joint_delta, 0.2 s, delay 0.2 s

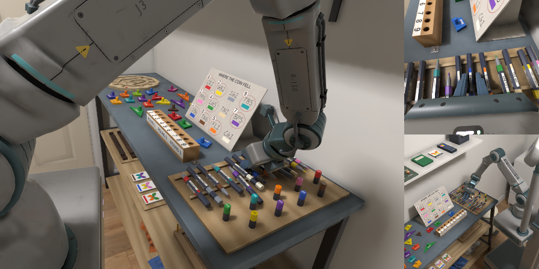R joints -4 46 6 106 57 44 43, 536 220 29, -8 63 -77, 99 14 1, 19. Torso joints 518. Base. Camera 202 -280 391, 33 84 -43, 94 -33 7

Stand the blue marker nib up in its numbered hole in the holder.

R500501501501501498498481 B500500500
